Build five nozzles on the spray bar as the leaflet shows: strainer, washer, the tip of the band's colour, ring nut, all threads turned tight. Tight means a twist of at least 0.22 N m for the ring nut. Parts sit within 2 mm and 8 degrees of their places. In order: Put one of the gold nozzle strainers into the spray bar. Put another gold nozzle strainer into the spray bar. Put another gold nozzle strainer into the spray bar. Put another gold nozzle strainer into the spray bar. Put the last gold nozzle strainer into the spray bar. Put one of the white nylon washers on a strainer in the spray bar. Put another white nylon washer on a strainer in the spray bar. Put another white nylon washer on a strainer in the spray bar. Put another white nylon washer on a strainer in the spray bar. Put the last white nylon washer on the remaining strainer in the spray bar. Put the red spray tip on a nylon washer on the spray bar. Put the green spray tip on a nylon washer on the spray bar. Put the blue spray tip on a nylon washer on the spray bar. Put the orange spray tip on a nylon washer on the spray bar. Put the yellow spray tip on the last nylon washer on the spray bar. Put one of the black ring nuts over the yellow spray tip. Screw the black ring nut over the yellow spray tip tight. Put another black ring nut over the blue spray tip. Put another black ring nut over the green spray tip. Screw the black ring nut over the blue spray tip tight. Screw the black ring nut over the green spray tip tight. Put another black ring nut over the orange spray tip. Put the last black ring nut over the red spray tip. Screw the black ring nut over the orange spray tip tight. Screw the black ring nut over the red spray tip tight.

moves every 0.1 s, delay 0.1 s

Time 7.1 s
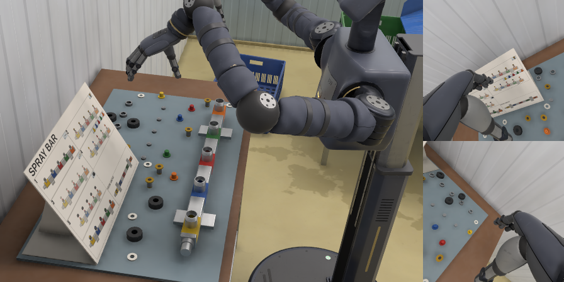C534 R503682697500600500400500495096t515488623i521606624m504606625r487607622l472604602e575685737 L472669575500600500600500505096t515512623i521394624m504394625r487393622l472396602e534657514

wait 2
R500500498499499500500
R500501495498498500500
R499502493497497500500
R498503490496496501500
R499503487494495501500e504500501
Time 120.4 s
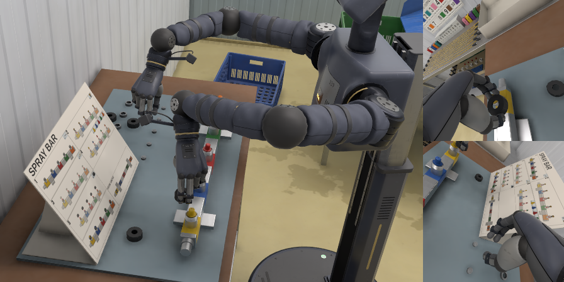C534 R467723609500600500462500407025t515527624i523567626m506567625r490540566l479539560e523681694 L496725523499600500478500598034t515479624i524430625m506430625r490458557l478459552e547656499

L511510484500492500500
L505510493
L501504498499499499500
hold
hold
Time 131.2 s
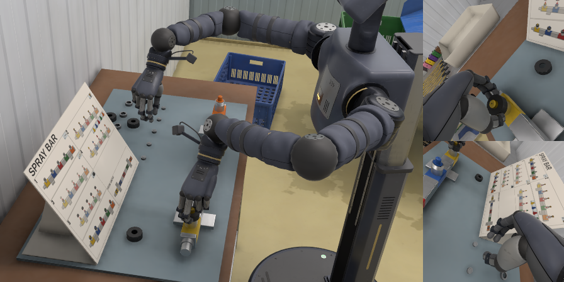C534 R467723609500600500462500407025t515527624i523567626m506567625r490540566l479539560e523681694 L500735517501600500559500580034t516479624i524429625m506429625r490460559l479460554e566663478

L500500500501554500500
L500500501500552501500
L500500501500548501500r499499499l500499498e535508482
L500500501501544500500
L500500501501539500500
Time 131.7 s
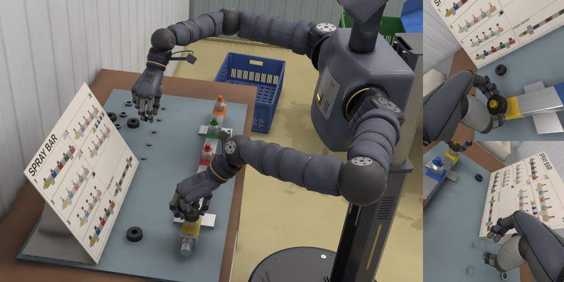C534 R467723609500600500462500407025t515527624i523567626m506567625r490540566l479539560e523681694 L500735517501600500600500507034t516479624i524429625m506429625r490459557l478458551e583666469

L501500501500535500500r500498499
L501500501500534500500
L500500501500534500500
L500500500500534500500e495514500
L500500501500534500500e493522500
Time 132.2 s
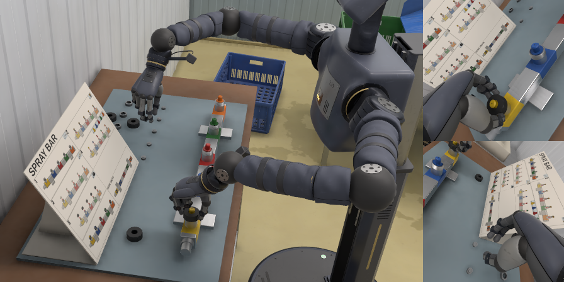C534 R467723609500600500462500407025t515527624i523567626m506567625r490540566l479539560e523681694 L500735517501600500583499444034t515479624i524429625m506429625r490457556l478458551e588668467

L501500501500536500500e487522503
L501500501500543500500
L501500501500550500500
L501500501500554500500
L501500500500555500500
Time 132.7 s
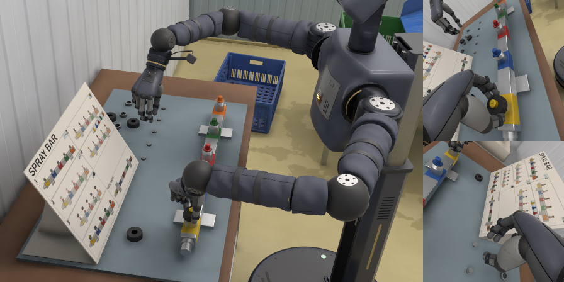C534 R467723609500600500462500407025t515527624i523567626m506567625r490540566l479539560e523681694 L501735517500600500516500401034t515479624i524429625m506429625r490457556l478458551e578678470

L501499500500555500500e457501529
L501500500499555500500e459496532
L501500500499555500500e463492534
L501499500499554500500
L501499500498554500500t500478495
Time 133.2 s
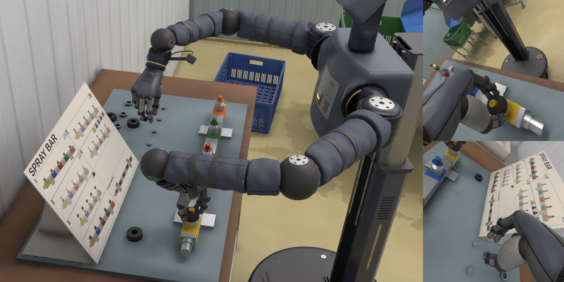C534 R466723609500600500462500407025t515527624i523567626m506567625r490540566l479539560e523681694 L501735517499600501417500444034t516479624i524430625m506429625r490457556l478458551e552678488

L501500500498553500500e481488524
L501499500499545500500e487481518
L501499499499535500500e493480512
L500499499499524501500t499477494m500509497
L500499499499514501500
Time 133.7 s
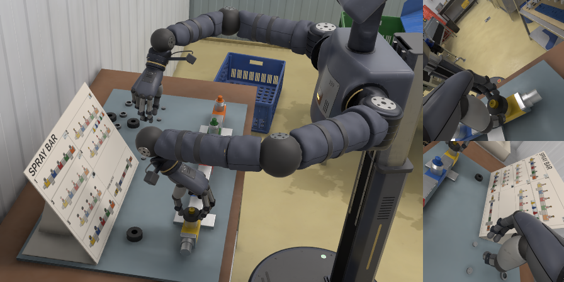C534 R466723609500600500462500407025t515527624i523567626m506567625r490540566l479539560e523681694 L501735517500600501401500512034t516479625i524430625m506430625r490457556l478458551e546672495

L501499499499506500500
L501499500499502500500
hold
hold
L501499500499499500500t500484497i499507499m500507498
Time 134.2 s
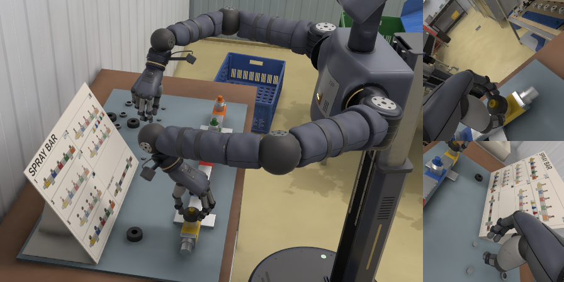C534 R466723609500600500462500407025t515527624i523567626m506567625r490540566l479539560e523681694 L500735517500600501402500521034t515479625i524430625m506429625r490457556l478458551e546670496

L501499500499498500500t500495499i500502499m500502499
L501499500500498500500t500501500i500499500m500499500
L501500500500496500500t500502500i500498500m500498500
L500500500500488500500t500503500i500496500m500497500
L500500500500478501500m500497500e503500496
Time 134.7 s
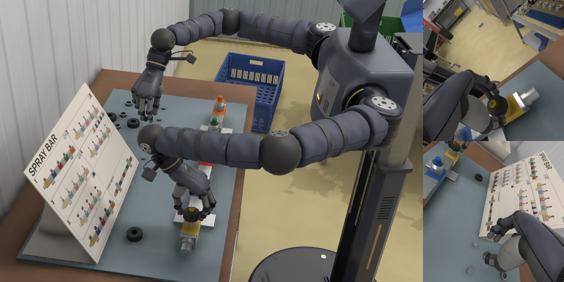C534 R467723609500600500462500407025t515527624i523567626m506567625r490540566l479539560e523681694 L501735517500600500401500515039t515482625i524428626m506428625r490457556l478458551e546671496

L500500500500465501500t500502500
L501499500500455500500t500500499i500499500r500502504l500501503
L501500499500451500500t500499500i499499500m500499500r500501504e516505479
L500500499500450500500r500502507l501502506
L501499500501450500500r500500504l500501503e528499471
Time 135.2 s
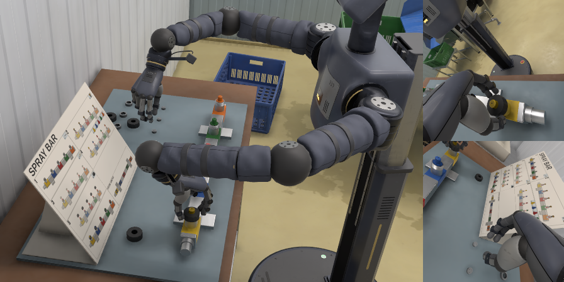C534 R467723609500600500462500407025t515527624i523567626m506567625r490540566l479539560e523681694 L501735517500600499418499442043t515483624i524425625m506425625r490458559l478459553e551673490

L501499501501450500500r500500503
L500499501500450501500r500500502l500500502
L500500500500450501500r500500502e539498471
L500500500500450501500r500500502
L501500500500450500500r500501501l501500501e540493478
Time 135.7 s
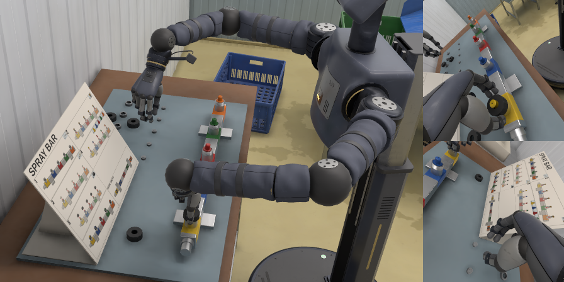C534 R467723609500600500462500407025t515527624i523567626m506567625r490540566l479539560e523681694 L500735517501600499510499401043t515483625i524424625m506424625r490459565l478460558e573672472

L501499501500453501500r500501501l501500501
L500499501500457501500e527489489
L500500501501461501500l500501501
L500500501501465500500
L500500501500468500500
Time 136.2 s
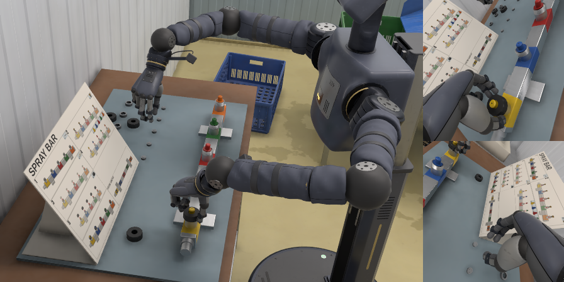C534 R467723609500600500462500407025t515527624i523567626m506567625r490540566l479539560e523681694 L501735517500600500574500433043t515482625i524424625m506424625r490460566l479461559e586668468

L500500501500468500500e504500499
L500500500500467500500e501509499
L499500499500466500500e498513499
L498499499500463500500e490515502
L499500499500458500500
